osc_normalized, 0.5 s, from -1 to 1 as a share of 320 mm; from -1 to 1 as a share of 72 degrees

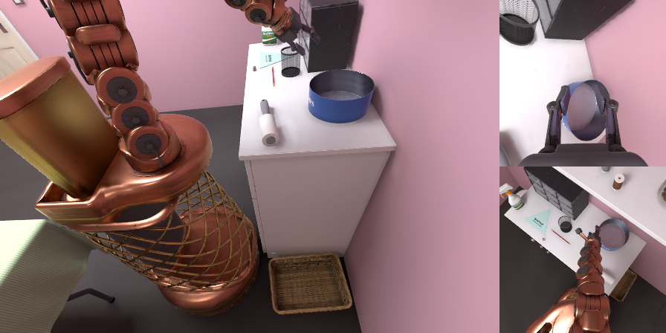R 535 302 1032, 64 36 -67, 76 -21 62, 45. Camera 409 -482 1323, -12 67 -73, 99 3 -13

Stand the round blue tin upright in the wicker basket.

[0.077, -0.005, -0.061, 0.228, 0.160, -0.385, 0.07]
